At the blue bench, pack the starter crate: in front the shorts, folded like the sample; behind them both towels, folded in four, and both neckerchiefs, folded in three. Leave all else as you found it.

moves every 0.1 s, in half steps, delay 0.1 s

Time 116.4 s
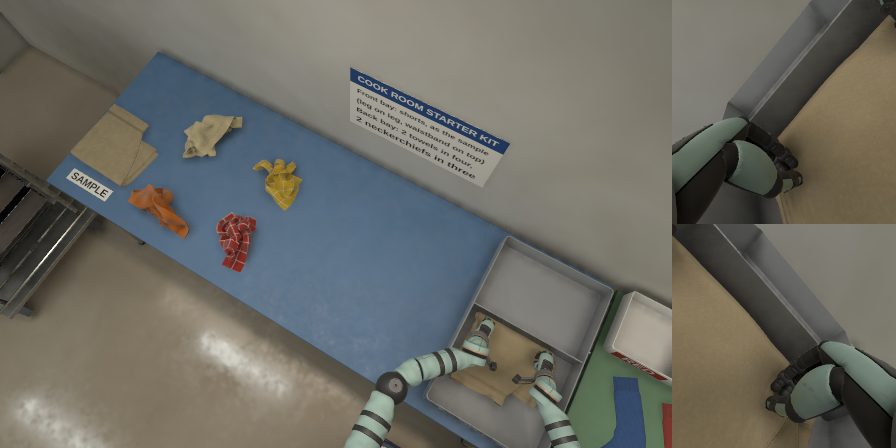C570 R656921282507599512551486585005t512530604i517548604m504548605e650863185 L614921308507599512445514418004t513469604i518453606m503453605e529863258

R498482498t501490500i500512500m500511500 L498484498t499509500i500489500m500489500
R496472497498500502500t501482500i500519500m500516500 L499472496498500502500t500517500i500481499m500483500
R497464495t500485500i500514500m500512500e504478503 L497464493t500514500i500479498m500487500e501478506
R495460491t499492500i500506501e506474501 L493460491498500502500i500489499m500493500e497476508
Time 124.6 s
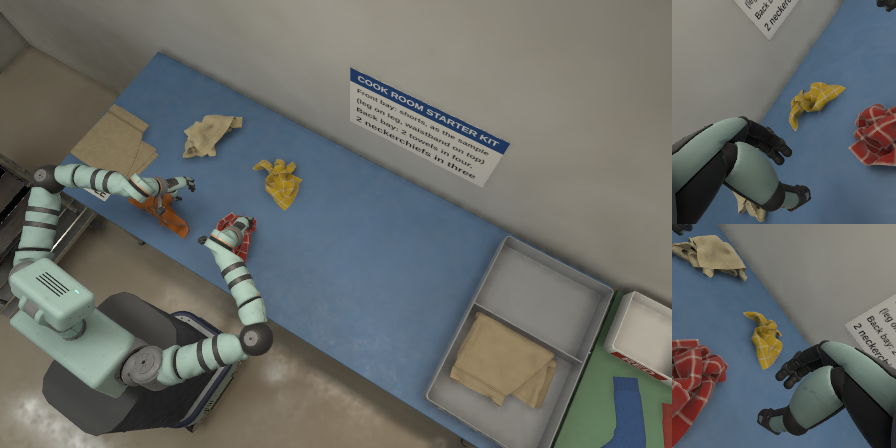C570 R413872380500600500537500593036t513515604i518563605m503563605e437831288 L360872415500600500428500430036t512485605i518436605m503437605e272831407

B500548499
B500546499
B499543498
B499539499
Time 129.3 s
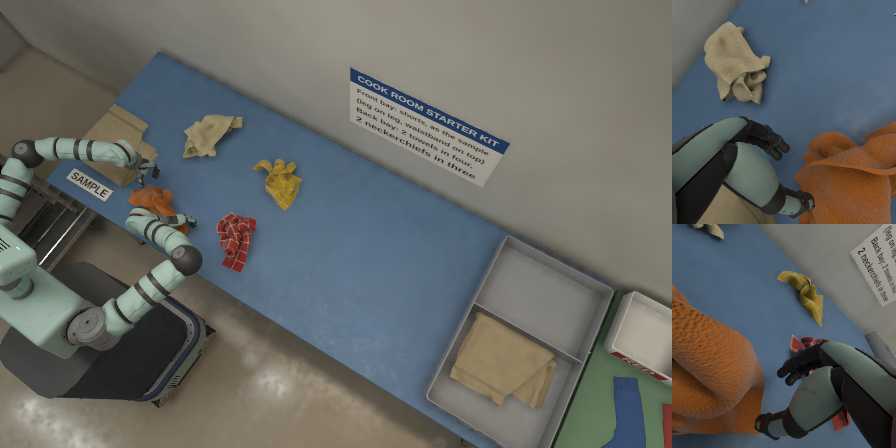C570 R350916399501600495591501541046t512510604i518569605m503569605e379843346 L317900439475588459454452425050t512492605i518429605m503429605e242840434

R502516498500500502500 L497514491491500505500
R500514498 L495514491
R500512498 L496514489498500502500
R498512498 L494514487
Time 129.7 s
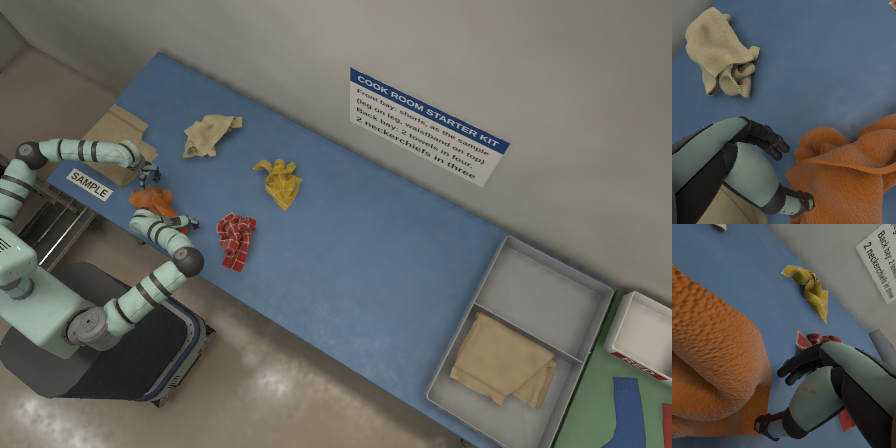C570 R350920399500600494591502541047t512509604i518569605m503569605e380846346 L317903437473585454456447428050t512492605i518429605m503429605e244843434

R498512498500500502500 L494514487
R498512498 L494514489
R498510498 L492514487
R498508498 L492512489498500502500
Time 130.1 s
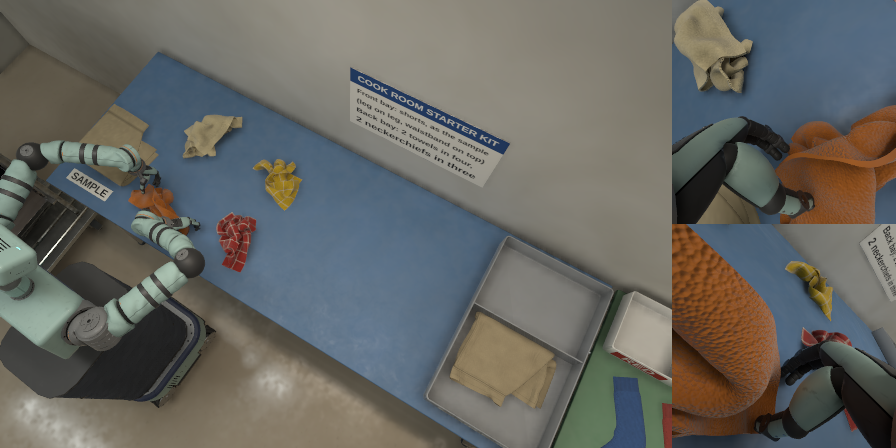C570 R350923399499600494591503541047t512509604i518569605m503569605e380849346 L316907435472584454456446428050t512492605i518429605m503429605e244844434

R498504498 L493508491
hold
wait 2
R498500498t500506500i500495500m500495500 Lt500495500i500505500m500505500
R496500497
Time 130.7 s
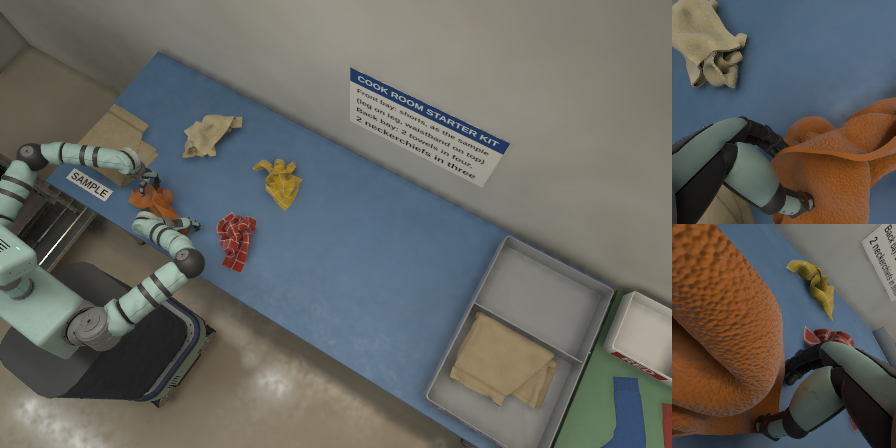C570 R350924399499600494591503541047t512509604i518569605m503569605e380850346 L315909433472584453457445428050t512492605i518429605m503429605e243846434

Lt500495500i500505500m500505500
R496500497t501505500i500495500m500495500 Lt500496500i500505500m500505500
R497500495i500495500 Lt500496500i500505500m500505500
Rt501504500i500495500m500496500 Lt500496500i500505500m500505500
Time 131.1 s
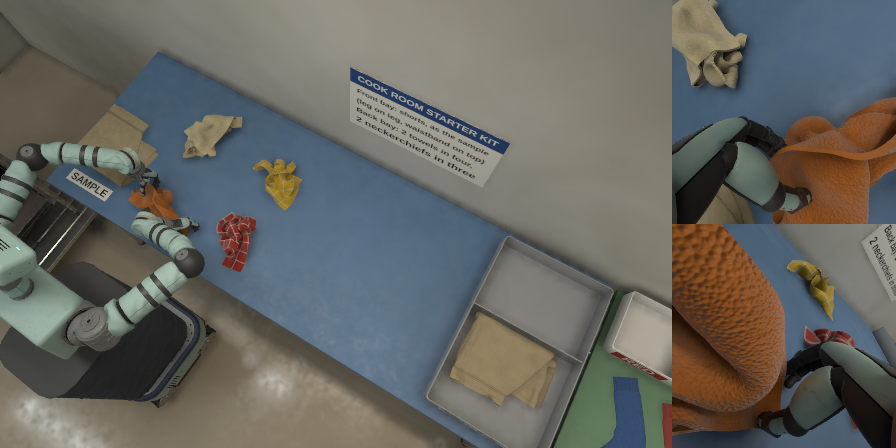C570 R350924399499600494591503541037t512514604i518564605m503563605e379850346 L315909433472584453457445428038t513486605i518436605m503435605e243846434

R498500498t501504500i500495500m500496500 Lt500496500i500505500m500505500
R496500497t500505500i500494500m500496500 Lt500496500i500504500m500505500
Ri500494500m500496500 Lt500495500i500504500m500505500
R497500495t501505500i500494500m500496500 Lt500495500i500505500m500505500
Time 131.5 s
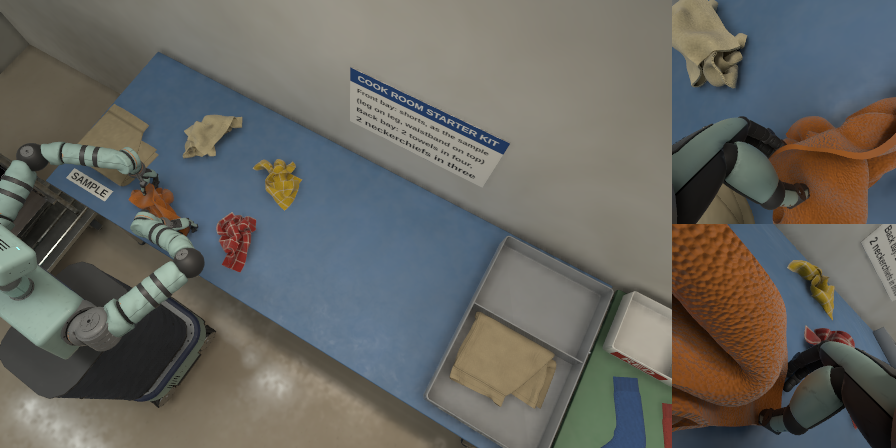C570 R349924398499600494591503541030t512516605i518559606m503559605e379850346 L315909433472584453457445428029t513483605i518441605m503441605e243846434

Rt501505500i500494500m500496500 Lt500495500m500505500
R498500498t501505500i500494500m500496500 Lt500495500i500505500m500505500
R498500498t500506500i500494500m500496500 Lt500495500i500505500m500505500
R498500498t501506500i500494500m500496501 Lt500495500i500505500m500505500
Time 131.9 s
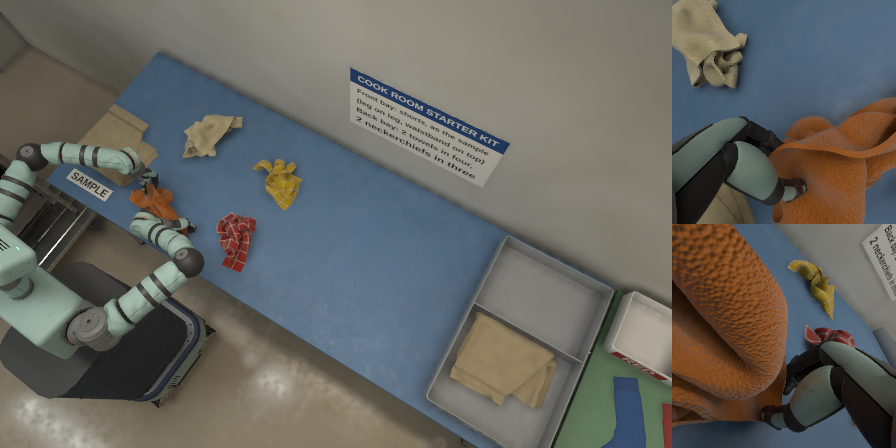C570 R348924398499600494591503541021t512520605i518551606m503554605e379850346 L315909433472584453457445428018t513477605i518446605m503447605e243846434

R498500498500500500500t501506500i500494500m500496501 Lt500495500i500505500m500505500
R498500498t501507500i500493500m500495500 Lt500494500i500505500m500505500
R499500496t501507500i500493499m500494500 Lt500494500i500505500m500505500
R497500495t501507499i500493498m500494499 Lt500494500i500505500m500505500
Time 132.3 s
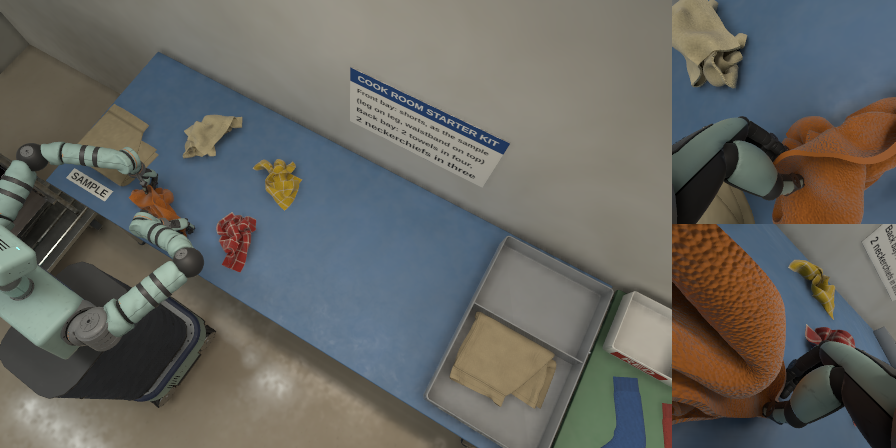C570 R348924398499600494591504541010t512524605i518545606m504549606e379849347 L315909433472584453457445428007t513472605i518452605m503452605e243846434

Rt500508499m500494499 Lt500494500i500506500m500505500
R498502498t500508499m500494499 Lt500492500i500507499m500506500
Rt501503499m500495500 Lt500491499i500507498m500506500
Rt501504499 Lt501487496i499508497m500504498
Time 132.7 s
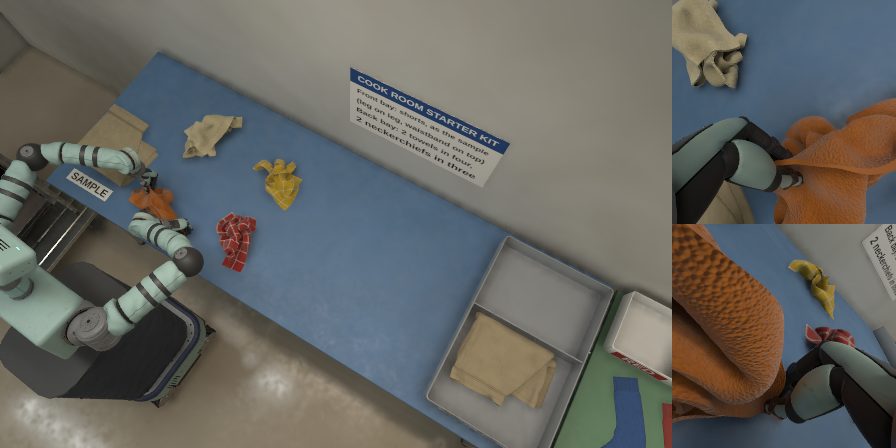C570 R347924398499600494591504541002t512528605i519542605m503543605e379849347 L315909433472584453457445428001t513469606i518455606m503457606e243846434

Rt502518494i497488495m500495497 Lt503471489i498518492m501510494
Rt504531487i496480490m501492494 Lt505458479i496525486m502514491
Rt506539479i495476485m501489492 Lt506455475i496527484m502515491
Lt506456476
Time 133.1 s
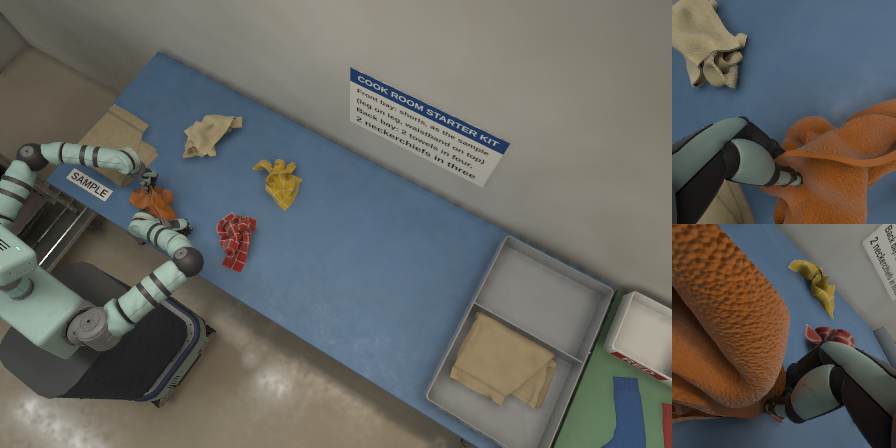C570 R347924398499600494591504541000t512528605i519539605m504542606e379849347 L315909433472584453457445428000t512468606i518456606m503459606e243846434

Lt506457476
hold
Ri496476485
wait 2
R502490500 L500490498502500498500
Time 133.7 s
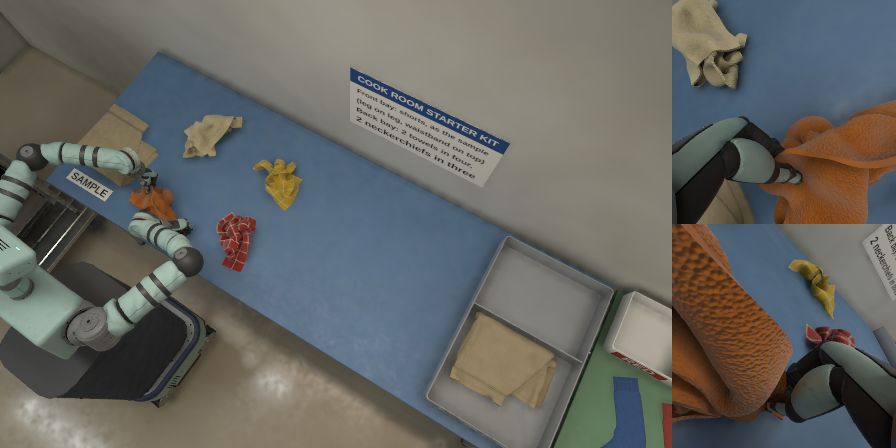C570 R347924398499600494591504541000t512529605i518540605m504543606e379849347 L315909433472584453457445428000t513467606i519456606m503459606e243846434

R504478501502496500500 L500482500505500497500
R506466503502494500500 L500474500507500497500
R508456503504492499500 L500466500507500495500
R510450504504492499500 L500464500507500495500
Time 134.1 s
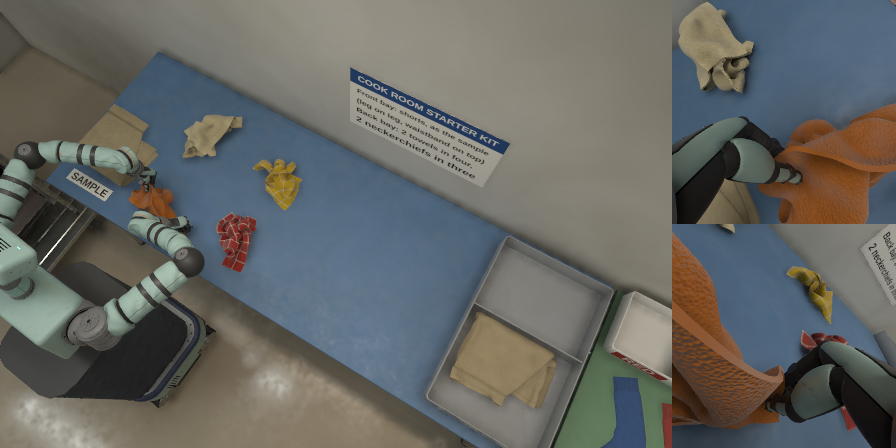C570 R349919399499600495590503544000t512530605i518540605m504543606e380847346 L315905434473586456455449426000t513467606i519456606m503459606e242843435

R509448505502492498500 L500462500509500495500
R509450507502492500500 L500464500509500495500
R509452507504492501500 L502464500507500495500
R511452506504492499500 L502464500507500495500
